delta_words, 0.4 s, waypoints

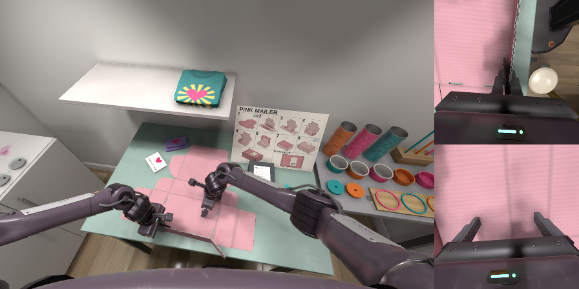R -47 818 316, -20 98 5, 23 0 97, 110. L -223 796 201, 17 98 -3, -22 0 -98, 10. Base. Camera 835, 0 78 62, 100 0 0

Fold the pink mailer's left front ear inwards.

R right 1 down 15 near 3 tipaway 0 open 1 L left 1 down 1 near 1 tipnear 1 open 16 B500500500
